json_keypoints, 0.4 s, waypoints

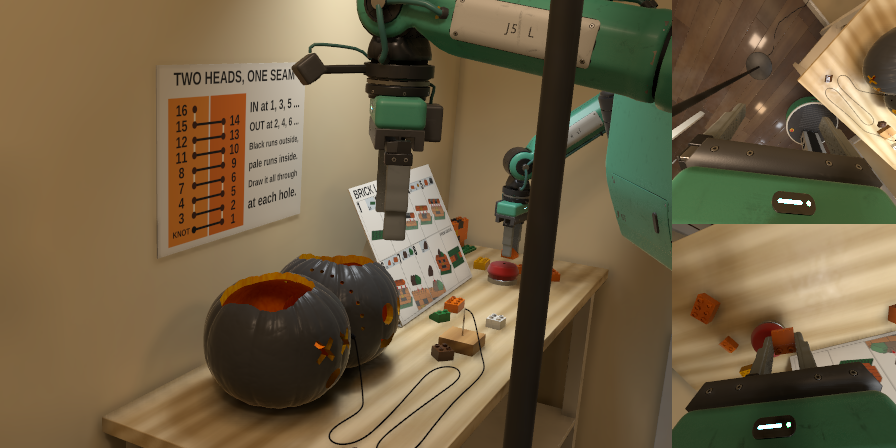R 180 -622 854, 1 -1 -100, 59 80 -1, 30. L 566 418 1164, 0 0 -100, 0 -100 0, 110. Base. Camera 636 1219 1345, -2 -97 -24, -100 1 5
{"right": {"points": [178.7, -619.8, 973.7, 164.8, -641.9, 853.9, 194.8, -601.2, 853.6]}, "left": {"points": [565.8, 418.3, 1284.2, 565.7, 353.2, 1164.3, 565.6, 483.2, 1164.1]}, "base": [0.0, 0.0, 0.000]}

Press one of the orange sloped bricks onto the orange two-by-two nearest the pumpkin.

{"right": {"points": [192.8, -714.8, 987.5, 174.7, -726.8, 867.8, 211.1, -708.1, 867.4]}, "left": {"points": [566.6, 418.1, 1283.7, 566.4, 352.8, 1163.8, 566.3, 482.8, 1163.6]}, "base": [0.0, 0.1, 0.000]}
